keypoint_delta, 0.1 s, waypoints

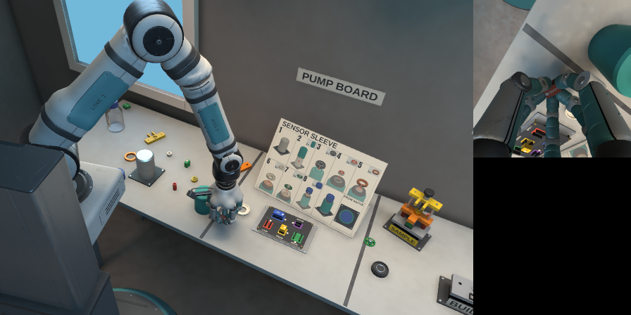R 20 948 781, 0 100 0, 67 0 74, 10, tips 0 -14 146, 17 -4 146, 6 11 146, -7 11 145, -15 -4 147. Base. Camera 1754, 4 67 74, 100 -6 0

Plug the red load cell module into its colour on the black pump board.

R505467500505500491495500510t500524484i466508475m484473476r516474477l535508473 B500501500
